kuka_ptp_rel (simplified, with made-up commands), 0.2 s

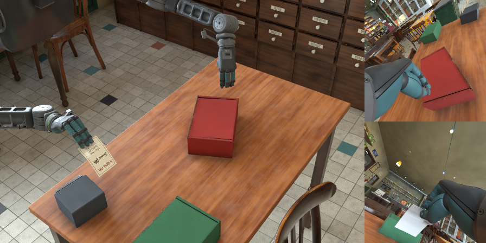R joints -24 33 -23 124 90 43 -74, 466 -226 994, 89 -8 -45, 45 -5 89, 0, tips 15 38 124, 22 48 125, 4 50 125, -12 47 121. L joints 48 45 -45 70 87 -63 -47, 640 309 956, 2 -3 -100, -60 80 -4, 0, tips 15 -41 124, 21 -51 126, 4 -50 125, -12 -51 122. Torso joints 425. Base. Camera 1324 -848 1914, -47 60 -65, 81 58 -5

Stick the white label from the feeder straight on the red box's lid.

R: PTP_REL {A1 5.80, A2 -4.05, A3 -4.59, A4 -3.55, A5 -1.62, A6 -2.12, A7 -1.52}
R: SET_thumb({thumb_x -0.8, thumb_y 0.9, thumb_z -0.7})
R: SET_index({index_x 0.1, index_y -1.2, index_z -0.7})
